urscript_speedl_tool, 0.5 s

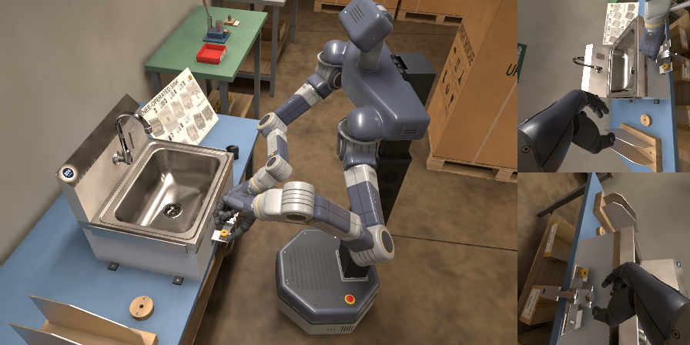R -73 1019 881, -39 84 37, -69 0 -73, 25, tips 15 19 124, 15 75 125, 6 43 74, -10 40 66, -21 40 59. L -68 754 591, -53 82 -22, 50 10 -86, 37, tips 15 -21 124, 24 -73 125, 6 -73 125, -10 -41 66, -22 -39 60. Base. Camera 1927, 1 69 72, 100 -2 0

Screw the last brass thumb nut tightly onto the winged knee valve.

speedl(in_tool([-0.157, -0.179, -0.018, -0.22, 0.09, -0.37]), a=5) # right
rq_move(187) # right
set_thumb([0.000, 0.000, 0.000]) # right
set_index([0.000, 0.000, 0.000]) # right
set_middle([0.000, 0.000, 0.000]) # right
set_ring([0.000, 0.000, 0.000]) # right
set_little([0.000, 0.000, 0.000]) # right
speedl(in_tool([0.000, 0.000, 0.000, 0.00, 0.00, 0.00]), a=5) # left
rq_move(156) # left
set_thumb([0.000, 0.000, 0.000]) # left
set_index([0.000, 0.000, 0.000]) # left
set_middle([0.000, 0.000, 0.000]) # left
set_ring([0.000, 0.000, 0.000]) # left
set_little([0.000, 0.000, 0.000]) # left
set_base([0.000, 0.000, 0.000])
